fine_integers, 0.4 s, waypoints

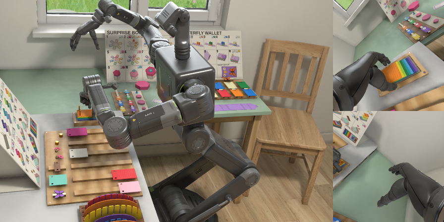R 368 -430 255, 0 0 -100, 100 0 0, 96, tips 15 -12 123, 21 106 124, 4 106 125, -13 107 122, -28 104 102. L 377 -188 46, -1 -1 -100, 7 100 -1, 67, tips 15 -6 125, 23 -87 126, 6 -88 126, -10 -40 66, -21 -39 59. Base. Camera 711 1493 1060, -33 -80 -50, -94 33 10
36809,-42951,25464,-22201,-22179,7,9600,1496,-1203,12307,2110,10564,12424,396,10632,12533,-1254,10667,12163,-2814,10436,10223,37717,-18831,4622,-1134,-31273,164,6698,1476,-554,12465,2333,-8723,12577,600,-8781,12552,-980,-4032,6596,-2147,-3930,5941,0,0,0

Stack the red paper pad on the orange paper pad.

36810,-42967,25462,-22197,-22176,17,9600,1492,-1200,12307,2113,10562,12425,393,10631,12533,-1256,10666,12164,-2816,10434,10224,37104,-14543,8500,-1143,-31279,163,6471,1528,-1014,12466,2333,-8623,12577,600,-8481,12502,-987,-4063,6523,-2132,-3916,5944,-8,6,-3
